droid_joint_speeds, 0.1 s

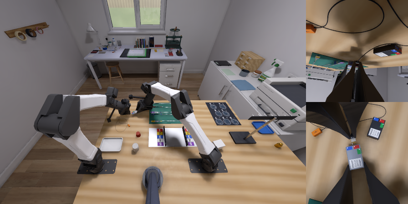R joints 37 58 46 68 63 107, 417 116 910, -18 43 -89, 92 38 0, 24. L joints 8 4 126 22 53 -48, 394 176 911, 29 -65 -70, 91 41 1, 7. Camera -79 -1 1517, 70 -1 -72, -1 -100 0

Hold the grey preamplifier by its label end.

[0.02, 0.00, 0.00, 0.00, 0.00, 0.07, 0.81, 0.00, 0.00, 0.00, 0.00, 0.00, 0.00, 0.97]
